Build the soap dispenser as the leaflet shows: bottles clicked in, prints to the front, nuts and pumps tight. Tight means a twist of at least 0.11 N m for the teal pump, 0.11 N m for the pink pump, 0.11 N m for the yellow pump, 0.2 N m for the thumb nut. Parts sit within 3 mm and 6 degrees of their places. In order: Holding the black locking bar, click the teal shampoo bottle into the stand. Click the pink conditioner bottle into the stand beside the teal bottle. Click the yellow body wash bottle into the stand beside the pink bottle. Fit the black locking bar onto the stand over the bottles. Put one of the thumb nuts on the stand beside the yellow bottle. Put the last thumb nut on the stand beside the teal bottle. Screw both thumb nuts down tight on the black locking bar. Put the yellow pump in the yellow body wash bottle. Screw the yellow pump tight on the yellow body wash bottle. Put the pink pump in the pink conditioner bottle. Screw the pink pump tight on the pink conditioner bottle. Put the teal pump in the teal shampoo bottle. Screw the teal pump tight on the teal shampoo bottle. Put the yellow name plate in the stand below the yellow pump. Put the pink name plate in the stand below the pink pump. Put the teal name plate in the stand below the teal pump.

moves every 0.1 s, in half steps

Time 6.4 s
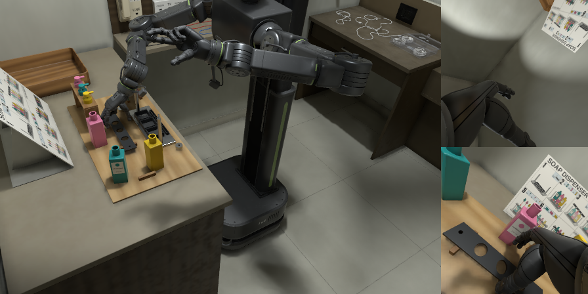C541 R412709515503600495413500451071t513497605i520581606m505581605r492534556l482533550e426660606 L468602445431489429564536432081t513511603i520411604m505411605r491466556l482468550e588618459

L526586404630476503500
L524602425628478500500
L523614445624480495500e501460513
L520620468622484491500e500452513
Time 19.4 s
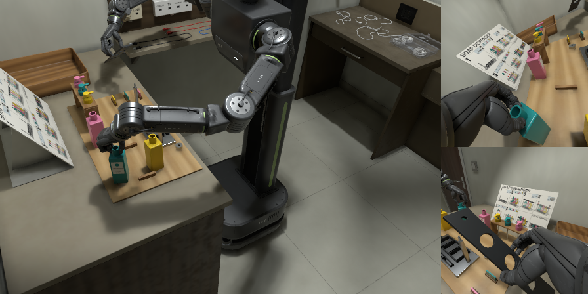C541 R399678589538582456425500434037t514512605i520562605m505562605r491536547l482535543e451634677 L425690457504599514595500470017t513477604i520448606m505447605r491466554l482467549e516654460

Lt502479493r500500498l501500498
L504498500500496500500r500500498
L504496500500486500500r500500498l500500498
L504494500500472500500
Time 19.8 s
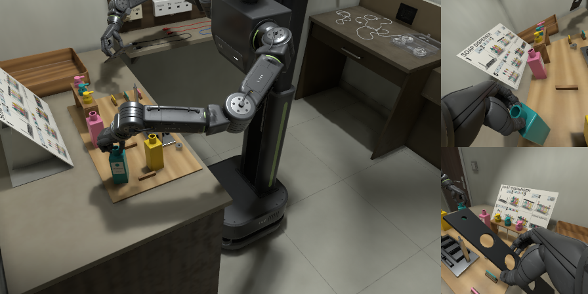C541 R399678589538582456425500434037t514512605i520562605m505562605r491536547l482535543e451634677 L425690457504599514596500473016t513477604i520448606m504448605r492467551l483467547e517654460

L504490500500458500500r500500498l500500498
L504486505498444501500
L505482511498434501500r500499498l500499498
L507480523501428502500
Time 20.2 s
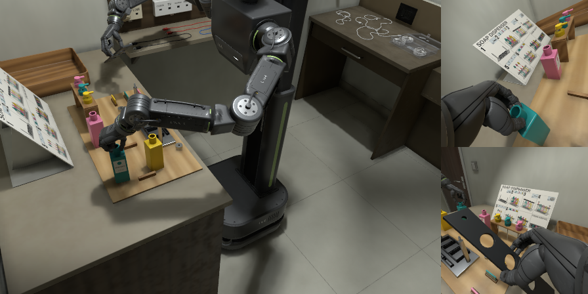C541 R399678589538582456425500434037t514512605i520562605m505562605r491536547l482535543e451634677 L425689457501599513600500497016t513477604i520448606m504448605r492467550l482467545e522654457

L510476540501426502500e515488491
L512474563501430502500e503490496
Rt500524495i498489498 L515472584501436502500r500499499l500499499e489486501
L517470602501446502500e473472504
